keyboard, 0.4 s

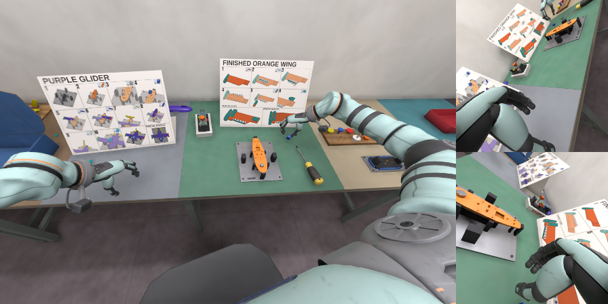R 279 501 502, -1 100 -1, -88 0 47, 26, tips 13 20 105, 18 58 105, 4 59 105. L -285 448 226, -1 100 0, -44 -1 -90, 58, tips 12 -4 104, 18 -75 106, 3 -75 106. Base. Head -19 46. Camera 1379, 3 79 61, 100 -4 0

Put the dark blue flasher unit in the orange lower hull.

R> d32 f14 w37 e10 x1 L> x1
